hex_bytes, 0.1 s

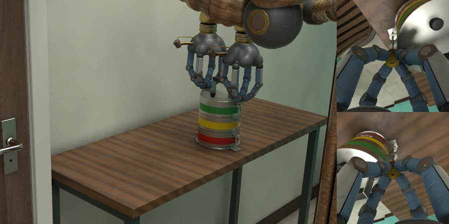R 147 519 1898, 0 100 0, 44 0 90, 18, tips 0 -18 177, 19 -2 177, 2 19 177, -19 1 177. L 254 520 1759, 0 100 0, -88 0 47, 17, tips 0 18 177, 19 -2 177, -4 -19 177, -18 1 176. Camera 711, 1 32 95, 100 -4 0

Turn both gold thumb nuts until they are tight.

7FD8087F5800800800FC58007E78138257FA81F8118278217DA80C8207FE8027D4800800800FC97F38108098317EB82E7DA7D38277D3809827
